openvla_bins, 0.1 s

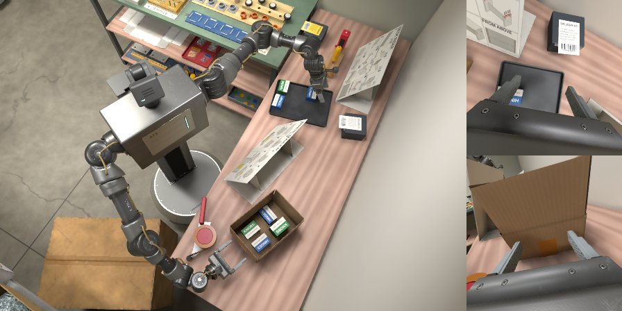R 15 429 1422, 75 -49 44, 64 70 -31, 90. L 466 -321 1629, 44 54 72, -32 84 -43, 90. Base. Camera 2342, -2 -38 -92

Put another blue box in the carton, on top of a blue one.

128 128 128 128 128 128 208 123 117 148 134 121 129 209 128 128 128
